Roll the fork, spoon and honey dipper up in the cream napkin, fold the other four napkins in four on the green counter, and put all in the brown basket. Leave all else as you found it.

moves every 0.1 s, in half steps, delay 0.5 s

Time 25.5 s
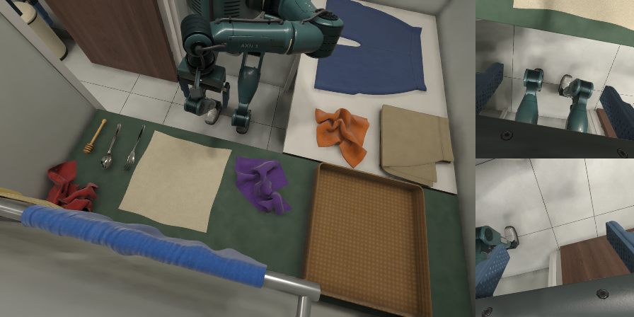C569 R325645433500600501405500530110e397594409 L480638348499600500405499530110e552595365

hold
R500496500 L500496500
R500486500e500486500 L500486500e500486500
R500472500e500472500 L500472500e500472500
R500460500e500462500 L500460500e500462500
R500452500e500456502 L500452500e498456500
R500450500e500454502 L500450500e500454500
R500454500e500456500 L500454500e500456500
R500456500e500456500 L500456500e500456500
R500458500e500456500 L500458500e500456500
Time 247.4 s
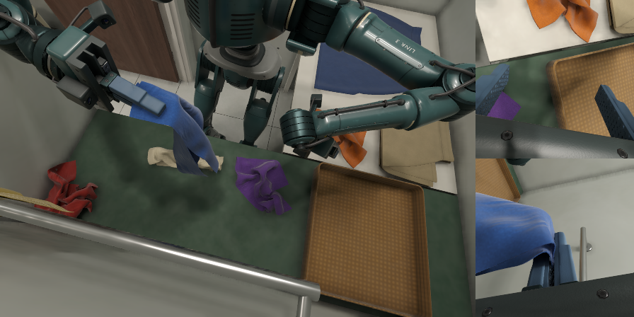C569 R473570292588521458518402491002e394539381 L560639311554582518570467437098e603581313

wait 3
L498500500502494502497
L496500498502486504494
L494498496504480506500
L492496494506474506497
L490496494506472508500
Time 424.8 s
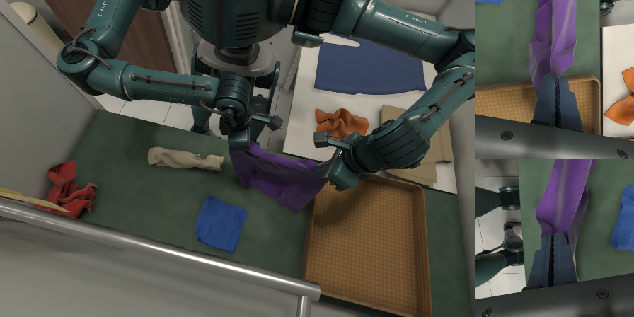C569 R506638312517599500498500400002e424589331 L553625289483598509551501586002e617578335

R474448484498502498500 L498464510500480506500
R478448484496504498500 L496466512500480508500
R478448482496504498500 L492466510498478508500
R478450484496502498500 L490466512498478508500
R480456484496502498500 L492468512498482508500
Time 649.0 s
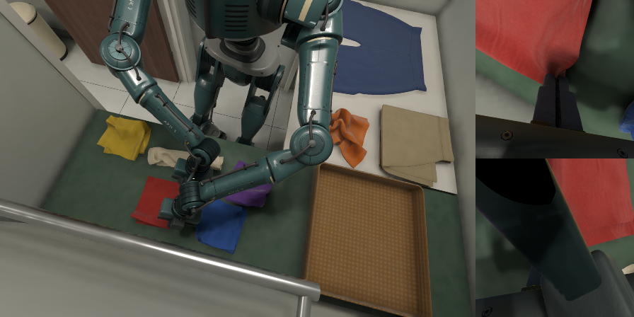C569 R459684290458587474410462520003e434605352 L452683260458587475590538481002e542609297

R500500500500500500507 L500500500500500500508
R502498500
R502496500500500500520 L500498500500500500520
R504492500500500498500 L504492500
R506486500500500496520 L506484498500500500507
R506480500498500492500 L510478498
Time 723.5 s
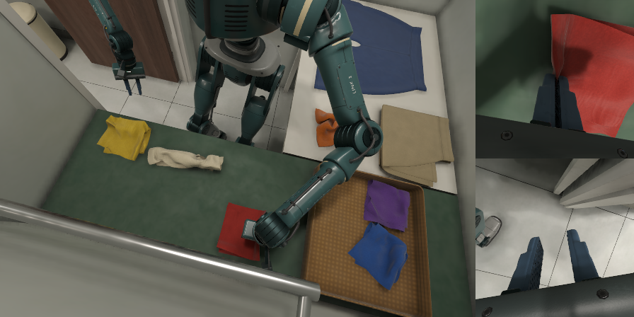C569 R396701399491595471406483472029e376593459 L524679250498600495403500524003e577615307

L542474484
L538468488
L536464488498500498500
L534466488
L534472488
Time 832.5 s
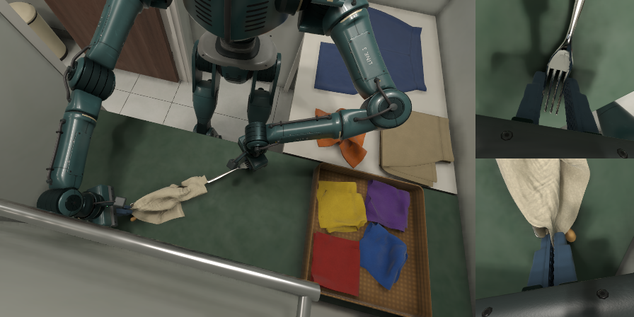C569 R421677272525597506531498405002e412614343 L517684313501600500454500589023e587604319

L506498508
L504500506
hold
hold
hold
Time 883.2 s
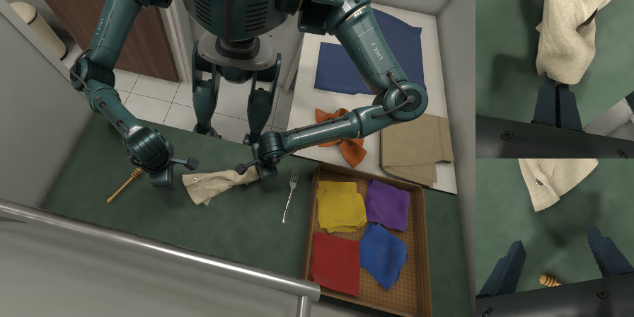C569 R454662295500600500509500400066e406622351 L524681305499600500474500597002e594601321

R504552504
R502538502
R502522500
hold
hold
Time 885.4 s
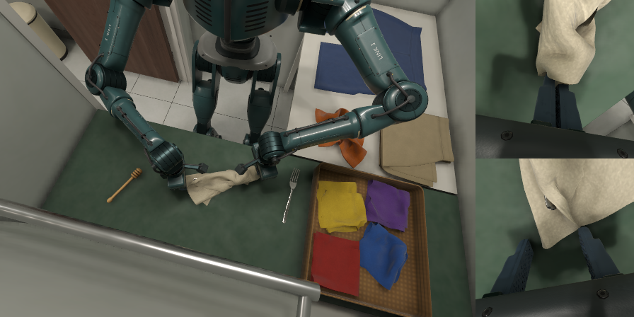C569 R457687299500600500517500401053e409631356 L524681305499600500474500597002e594601321

R500500500
hold
hold
hold
hold
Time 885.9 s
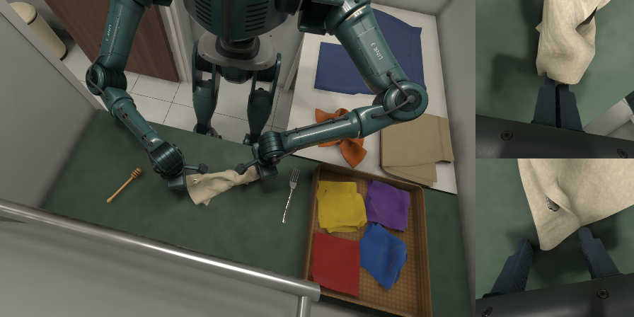C569 R457688299500600500517500401053e409631356 L524681305499600500474500597002e594601321

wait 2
R500502502
hold
R498504500
R500504500502498500493
R500504502
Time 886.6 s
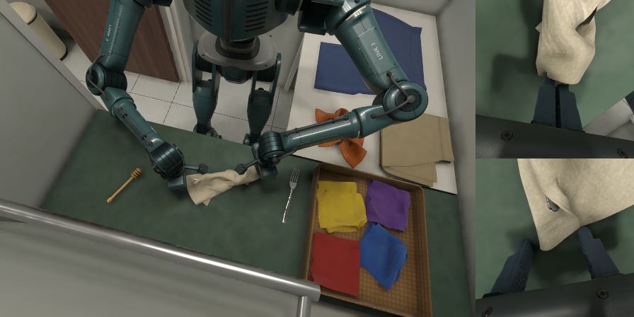C569 R457688299500600500517500401053e409631356 L524681305499600500474500597002e594601321

hold
hold
R500504502500500500495
hold
R500506504502500502490
R502506504502500502490
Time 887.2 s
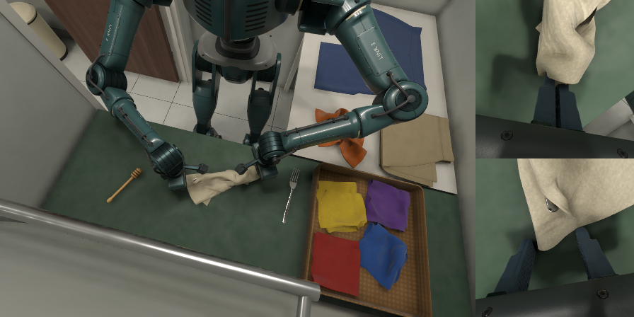C569 R458688299500600500518500402046e409631356 L524681305499600500474500597002e594601321

hold
R500504504502500500503
R500504504502500500497
R502506502
hold
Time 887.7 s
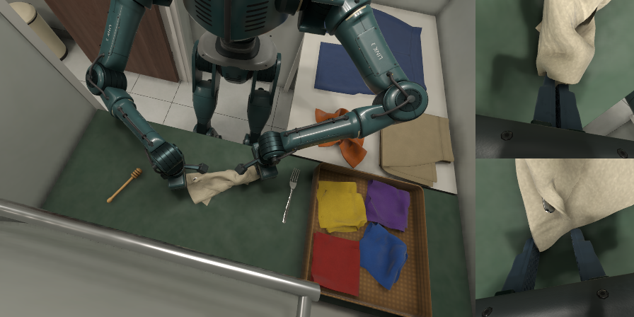C569 R458688299500600500518500402032e409631356 L524681305499600500474500597002e594601321

R502504504
R502504504502500500493
hold
R500506504
hold
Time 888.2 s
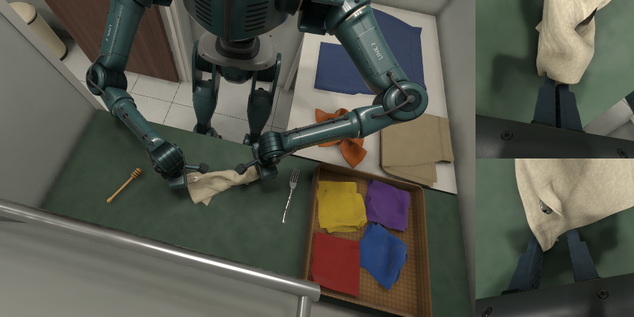C569 R458688299500600500517500402029e409631356 L524681305499600500474500597002e594601321

R500504502500500500494
hold
R500506504
hold
R500506504502500500494
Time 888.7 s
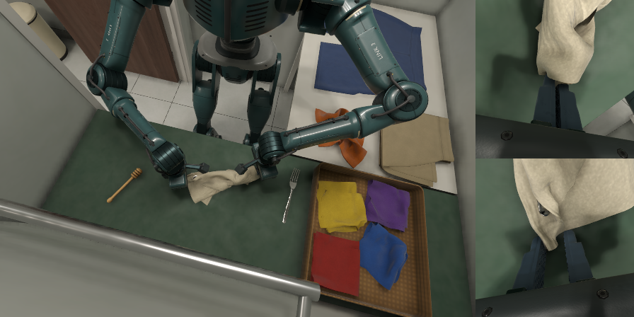C569 R458688300500600500517500401022e409631356 L524681305499600500474500597002e594601321

hold
R502506504502500502494
R502504504502500502494
R502506506502498500495
R502506504502498500495
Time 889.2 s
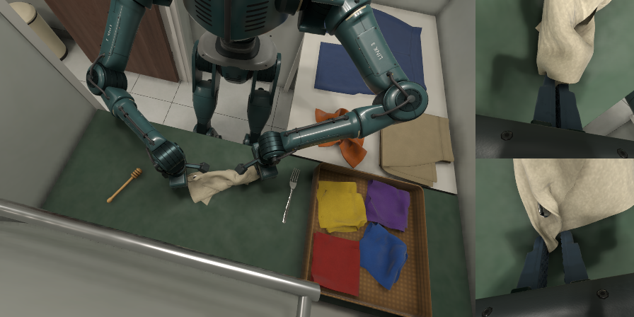C569 R458688300500600499517499401012e409631356 L524681305499600500474500597002e594601321

hold
hold
R500504502500500500500
hold
hold
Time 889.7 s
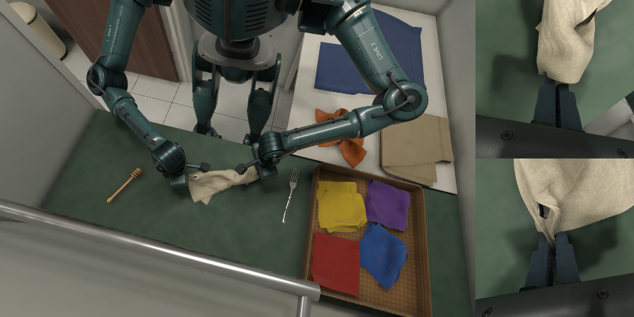C569 R459688300500600500518500402003e409631356 L524681305499600500474500597002e594601321

R498500502502502500500
R496492502502504500500
R492482500500506500500
R492476498498508500500
R490476498500508500500
R492480500500508500500
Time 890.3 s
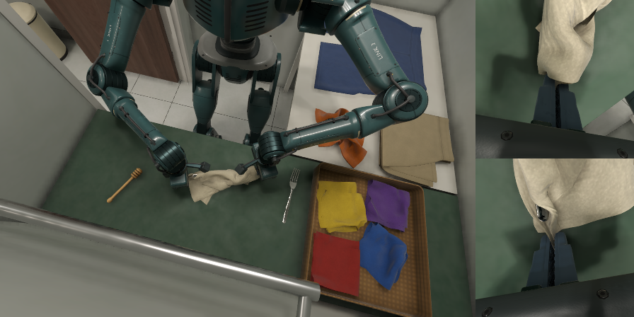C569 R459688300500600500517500402003e409632356 L524681305499600500474500597002e594601321

R494484500500506500500
R496490500
R498494498
hold
R500500500
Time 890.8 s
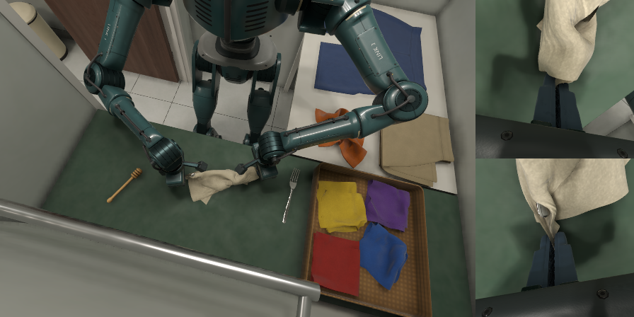C569 R457683300500600500511500401003e407630356 L524681305499600500474500597002e594601321

hold
hold
hold
hold
hold
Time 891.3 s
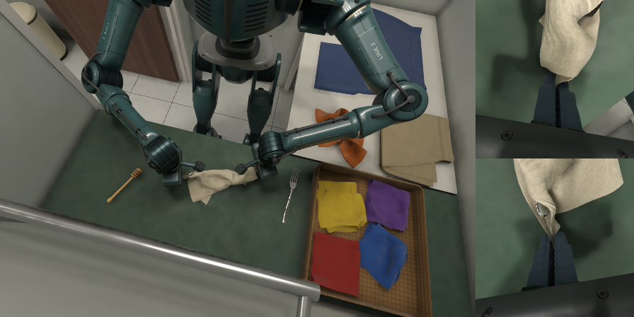C569 R456681300500600500509500400003e407630356 L524681305499600500474500597002e594601321

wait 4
R498500500
R492500500
R488500500500502498500
R488500500
R490500498500500500500
R490500498
R488500500
R488500500
R488500500
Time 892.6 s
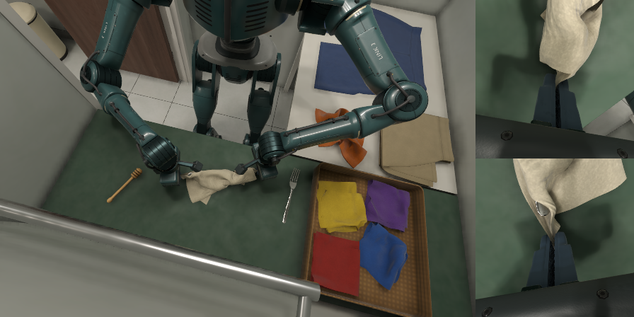C569 R454681300501600500508500400003e405629357 L524681305499600500474500597002e594601321

R488500498
R488500498
R488500500
R488500500
R488500500
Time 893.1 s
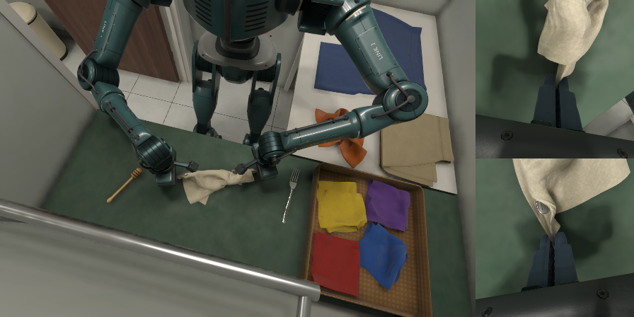C569 R451681300500600500509500400003e404629358 L524681305499600500474500597002e594601321

R488500498
R488500498
R488500500
R488498500
R486500498
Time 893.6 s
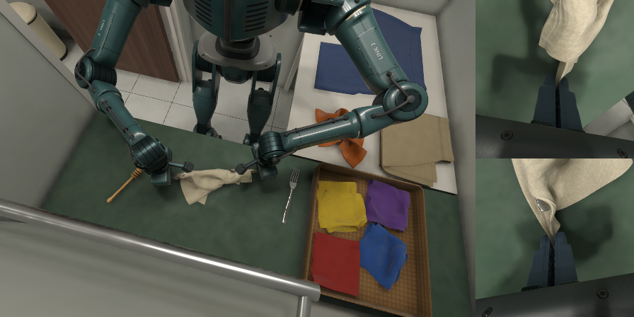C569 R448681300500600500509500400003e402628359 L524681305499600500474500597002e593601321

R484500498
R484500498
R484500500
R484500498
R500500500500500500500 L500500500500500500500
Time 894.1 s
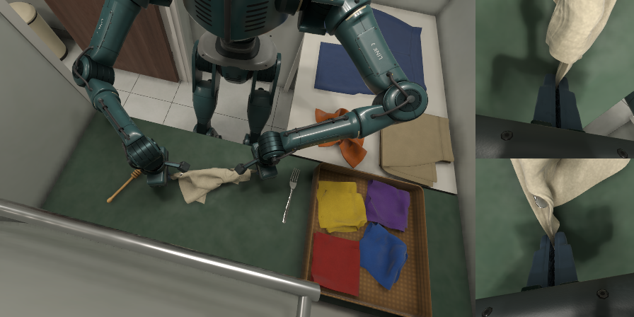C569 R445681300501600500509500400003e401628360 L523681305498600500474500597002e593601321

hold
hold
hold
hold
hold
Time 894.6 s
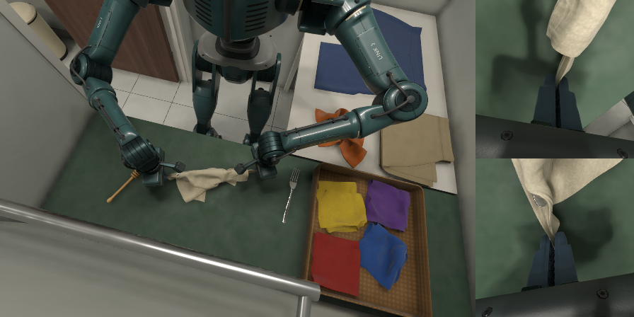C569 R443681300501600500509500400003e400628361 L523680305498600500475500597002e593601321

R498498498
R498492498 L504494500
R498484500500500502500 L504486500
R498476500 L502476500
R498470500 L502470500
R500466500 L502466500
R500466500 L502466500
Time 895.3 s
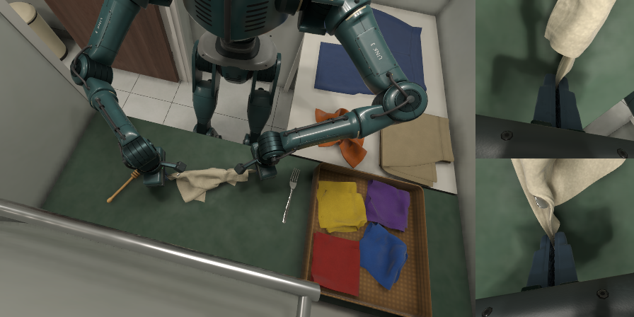C569 R444680300501600500509500400003e400628360 L523680305498600500475500597002e593601321

R500464500 L502466500
R500464500 L504466500
R500466500 L502466498
R500466500 L502468500
R500468500 L502470500
